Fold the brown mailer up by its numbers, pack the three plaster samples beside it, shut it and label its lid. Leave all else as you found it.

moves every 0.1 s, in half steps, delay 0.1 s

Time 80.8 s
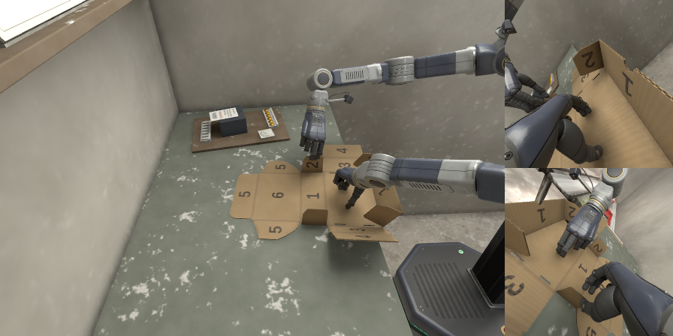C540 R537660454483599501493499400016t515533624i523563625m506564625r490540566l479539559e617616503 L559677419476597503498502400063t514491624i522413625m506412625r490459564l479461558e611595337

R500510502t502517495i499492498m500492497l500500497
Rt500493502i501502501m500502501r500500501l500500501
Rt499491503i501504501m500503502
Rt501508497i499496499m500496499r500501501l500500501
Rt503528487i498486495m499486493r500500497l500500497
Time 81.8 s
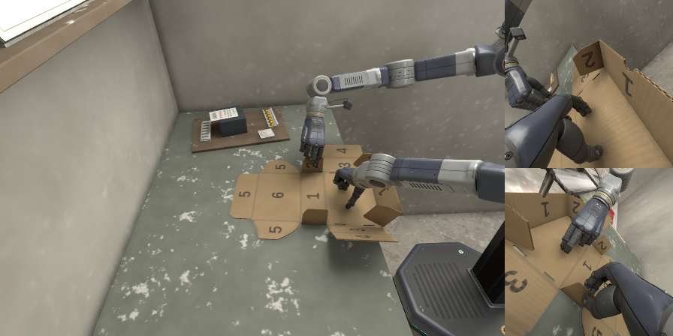C540 R537666455483598501494500400000t516542622i523557624m506556624r490540565l478539558e617618503 L559677419476597503498502400063t514491624i522413625m506412625r490459564l479461558e611595337

R504498498500500502500i497484493r500500497l501501498
R510494499501500510500t505530483r500500497l500500498
R522490500500500518500l500500498
R534488499502502524500m500484491r500500497l500500498e545526557
R543490496501502528500e554528560
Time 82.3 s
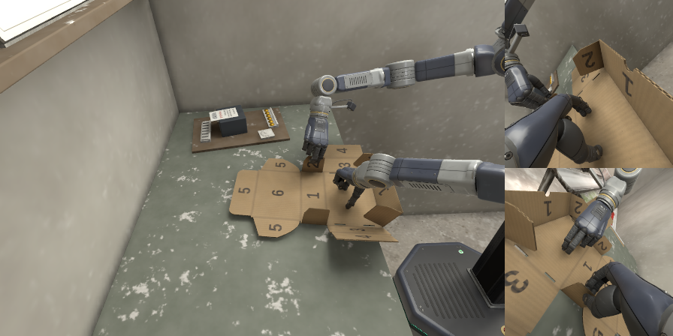C540 R539665454475597501494500400000t515544622i521556624m505555623r490540560l479540554e621621508 L559677419476597503498502400063t514491624i522413625m506412625r490459564l479461558e611595337

R549494495503500530500r500501498l500501498
R553500493503500532500
R553508493501500532500
R553514493501498530500t505530482r499501499l500501499
R549520495502498524500
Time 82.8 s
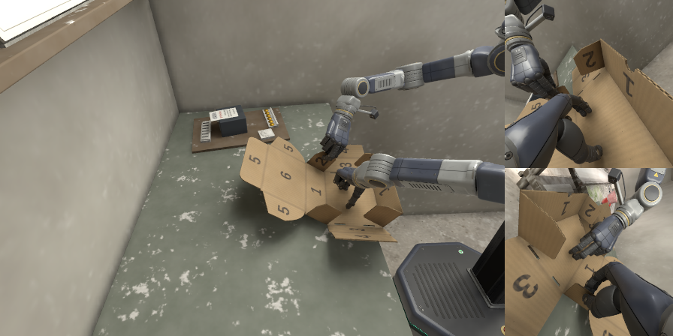C540 R550663454447585504493500400000t515544622i521556624m508555623r490541557l478541552e638631522 L559677419476597503498502400064t514491624i523413625m506412625r490459564l479461558e611595337

R543524494502500516500
R533524495501500506500t505531482r500502499e531520507
R524524496
R520526498
R518526498
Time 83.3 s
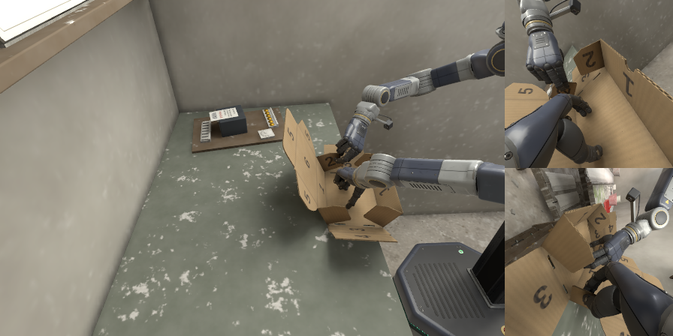C540 R558666453434575504493499400000t515543622i521556624m508555623r490543556l478542551e650639525 L559677419476597503498502400064t514491624i523413625m506412625r490459564l479461558e611595337

hold
hold
hold
R506520501 L503508494t501504500m500499500l500500501
R512526499 L503488492t501496500i501505500m500504500r500500502
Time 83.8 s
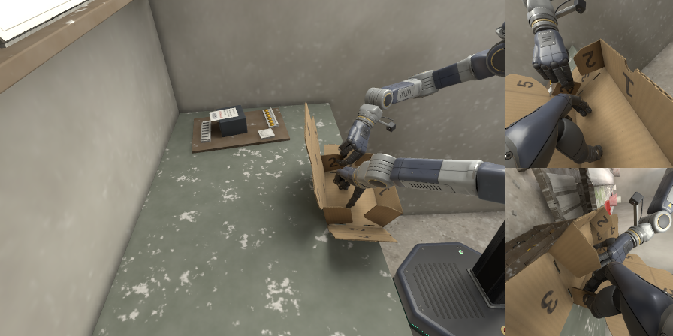C540 R561668452435576504493499400000t514543622i521555624m508555623r490543556l478542551e652640525 L559677419476597503498502400064t514491624i523412625m506412625r490459564l479461558e611595337

R510524501 L510450483498502504500t501488500i501513500m500512500l500500501
Rt507531481m497484492 L517414472501506508500i500513500m500512500
L526408456503508510500t500489500i500512500m500512500
L532422443505508511500t500491500i500512500m500512500
Ri500485493m499485493 L537446431505510511500t500491500i500512500m500512500
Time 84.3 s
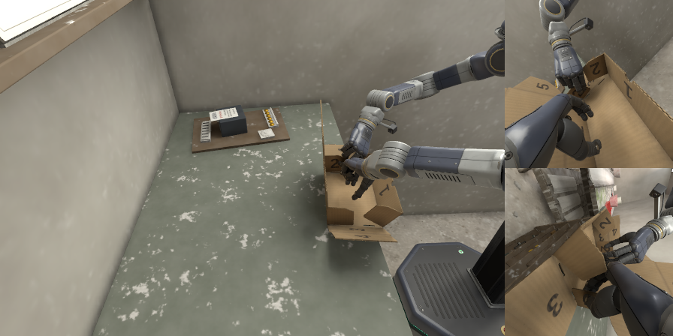C540 R562670452435576503494499400000t514544622i521556624m506555623r490543556l478542551e654642525 L562663413471596504494502400041t515481624i524426625m506424625r490459566l478461559e616584329

L540470426505510511500t500491500i500505500m500506500
L540486426507510511500t500497500i500504500m500505500
Ri497487494m495483491 L537500433505510511500t500496500
L524520456503506506500t501487496i499507498m500508497r500500499l501500499
L510538483t500498500i500501500m500501500r500501500l501500500
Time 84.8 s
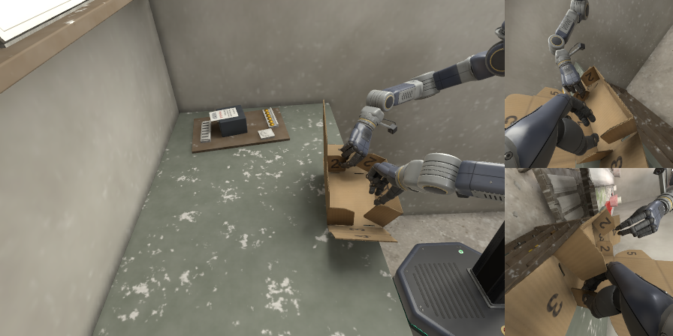C540 R562670452435576504494499400000t516544622i523555624m509555623r490543556l478542551e654642525 L572654394462592512485506401019t515471625i524437625m506437626r490459566l478461559e634584309

L502546498
Rt507531481i498485493m497483491 L500540502l500500501
L502524500e496522502
Lr500499500
Rm500485493
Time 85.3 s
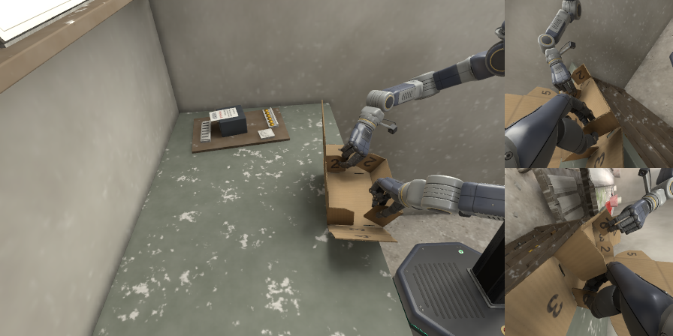C540 R562670452435576503494499400000t514544622i521556624m505555623r490543556l478542551e654642525 L573664392461591513484507402016t515469625i524438625m506438626r490460566l479461560e635592307

Lt500495500i500504500m500505500
Lt500494500i500505500
Li500505500m500506500
Lt500495500i500505500m500506500
Lt500495500i500505500m500506500
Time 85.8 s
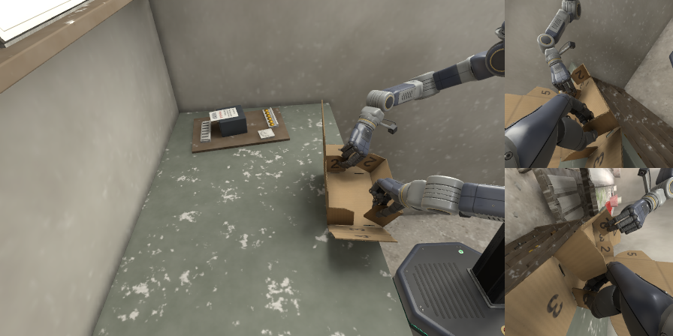C540 R562670452435576503494499400000t514544621i521556624m504555624r490543556l478542551e653642525 L573664392461591513484507402006t515464625i524443625m506443626r490460566l479461560e635592307

Lt500495500i500506500
Lt501491496i499503498m499504497r500500499
Lt503476489i497509495m499511493r500500497l500500498
Lt505463479i496515491m498518488
Lt506462478i496517491m498519488r500500497l501500497
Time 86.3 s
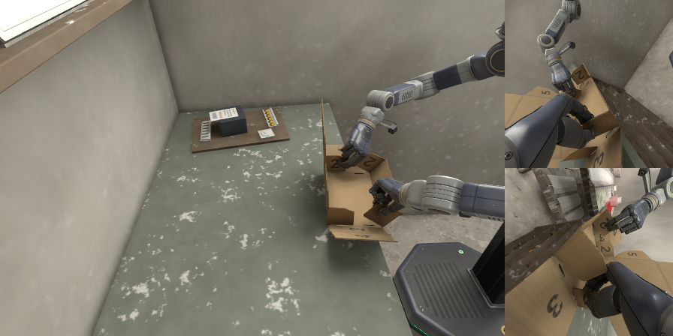C540 R562670452435576503494499400000t514544621i521556624m504555624r490543556l478542551e653642525 L573664392461591513484507402000t515460624i524448625m506447625r490460565l479461559e635592307

Lm497520488r500500497
R498510504502498498500 L496500498498498496500l501499498
R493510505 L490502495499496490500i496518491r500500497l500500498
R489510505500494498500 L484506498498494482500l500500498
R485510505500492496500 L480510504496492476500r500500497l500500498
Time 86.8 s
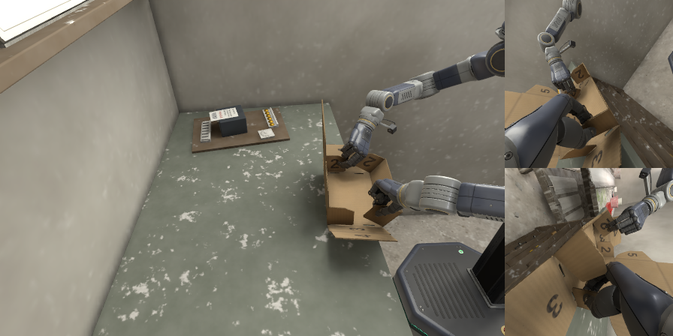C540 R562670452435576503495499400000t514544621i521556624m504555624r490543556l478542551e653642525 L573664391465593512485507401000t515459624i522448624m507447625r491460561l479460555e634592308

R481510506502492496500t507529483m501485492 L477518506497490472500
R481510504502490498500 L480524504497490470500t505463478r499499498l500499498
R486510503502490498500 L486524503497492474500
R488510503500494500500i499483492m504488494 L492524501498494480500
R492510501501500510500 L498520500499496488500i494517492r500499499l500499499
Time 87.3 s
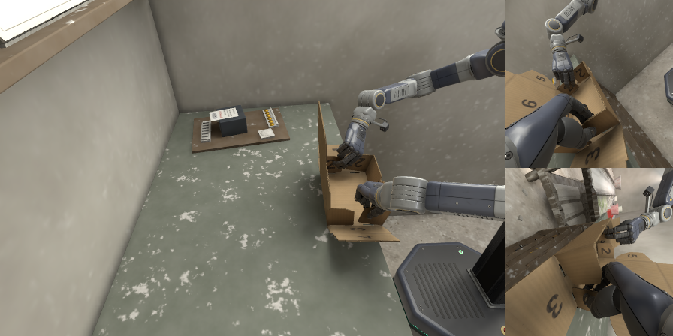C540 R559670452435576497504500400000t515545621i521557624m501555623r490543556l478542551e649639524 L567667392487599508495507400000t516459624i525448624m507447625r490459558l479459552e625592316

R498512498502504522500e527522495
R503514494501506528500t505529483m503486492e537530492
R503512494501508528500 Li494518491m497520487r500499499l500500499
R503512492501508528500m500483490
R503510492499506526500i498484493m496481488
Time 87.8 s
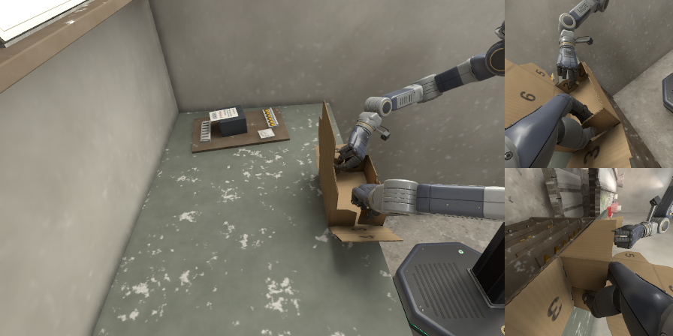C540 R558671451422562499501500400000t517544621i522557624m509555624r490543556l478542551e657646523 L567669392493599508498508400000t515459623i525448625m507447625r490458556l478458551e623593318

R500508496500504516500
Rm499483490
R498508502502500502500
hold
hold
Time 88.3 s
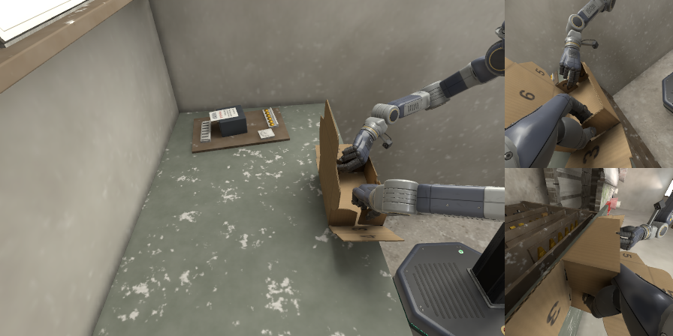C540 R558671450415552501498499400000t516545621i523557624m505555624r490543556l478542551e662651520 L567669392493599508498508400000t515459623i524447625m507447625r490458556l478458551e623593318

R498508502502502504500
R496506502503502508500
R496504502503502508500
R496504502503504508500
R496504502
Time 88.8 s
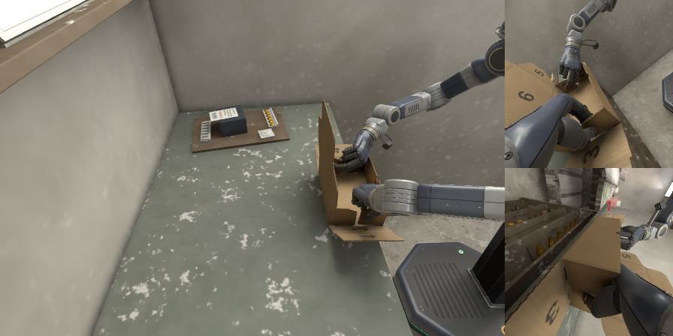C540 R558670450413549502497499400000t516545621i523557624m505555624r490543556l478542551e663652519 L567669392493599508498508400000t515459623i524447625m507447625r490458556l478458551e623594318

hold
Rt504528484i497485493m500483489
hold
Lt504472486i496514494m498516490
Lt501490496i499505498m499506497
Lt500501500i500499500m500499500
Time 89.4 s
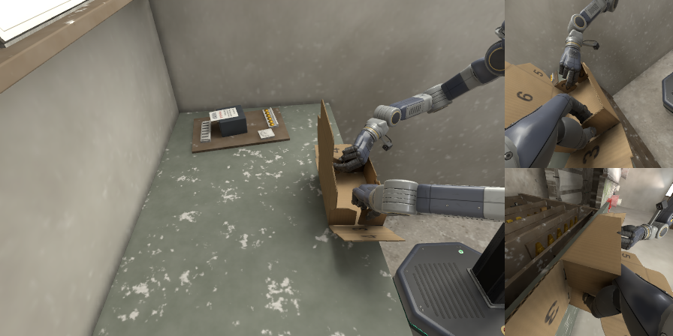C540 R557670449412547504496500400000t516545621i523557624m505555624r490543556l478542551e664653518 L567669392493599508498508400000t515459623i524447625m507447625r490458556l478458551e623593318

Lt500502500i500498500m500498500
Lt500503500i500497500m500497500
Lt500503500i500496500m500496500
Lt500511500i500489500m500489500r500500503l501501504
R500506502500500502500 Lr500501504l500501503
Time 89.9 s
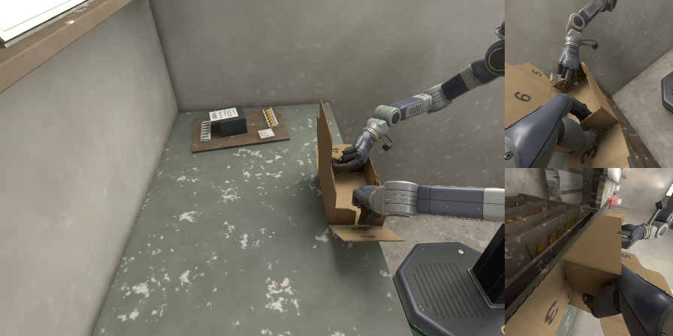C540 R557670449412548504496500400000t516545621i523557624m505555624r490543556l478542551e664653518 L567670392493599507497507400004t515463624i524444625m506443626r490458556l478458551e623594318

Lr500502507l501502506
Lr500500504l500501503
Rt503527484m500482488 L502492500t500503501i500497501m500497500r500500503l500500503
L506456501t500511501i500489501m500489500r500500502l500500502
L512416499t500519501i500481500m500481500l501501502
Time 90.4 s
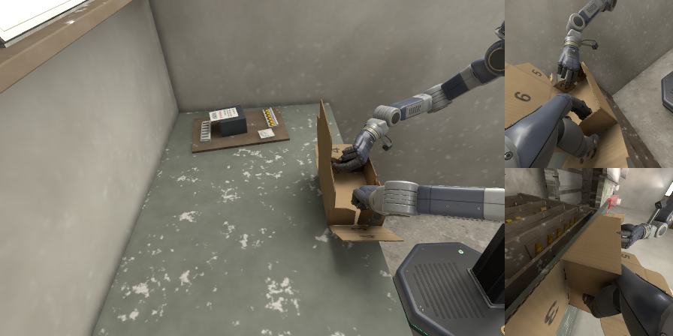C540 R557670449412547504495499400000t516545621i523557624m505555624r490543556l478542551e664653518 L567669392493599507497507400025t515473624i524433625m507433626r490459563l478460557e623593318

L525404490504496500500t500524500i500476500m500476500r500500502l501500501
L538414482510492501500t501524499i500474499m500474499r500500502l501500501
R500506502 L551444471520486504500t500520499i500481499m500481500r500501501l500500501
Rt503527485m498481487 L562472462528480505500r500501501
L567490456530478505500
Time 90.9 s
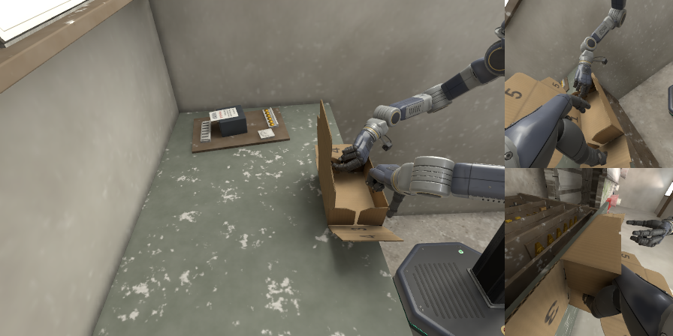C540 R557670450412547503495499400000t516545621i523557624m507555624r490543556l478542551e664653518 L575649389490598514503515401092t515506624i524398625m507399626r490459566l479461559e635582308

L567500454530478505500m500499499
L561506456530478505500
L551512453528480505500
L539522448528480505500
L526534444528478505500
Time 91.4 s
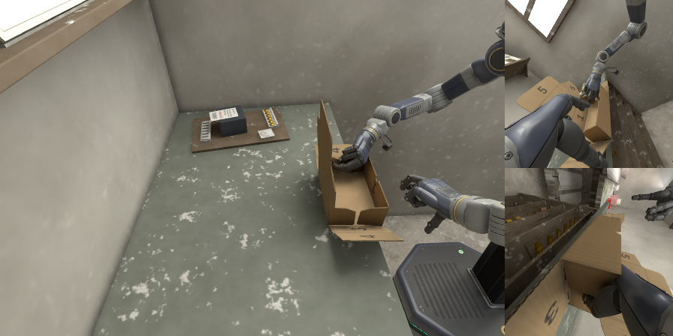C540 R557670449412547504495499400000t516544621i523557624m506555624r490543556l478542551e664653518 L591648377479590538521542412096t515511623i524397625m507395625r490460566l479461560e667597293

L508550437527478507500e587608517
L493564431527480507500
L485572430528480505500
L479574432526482505500
L466568440522484504500
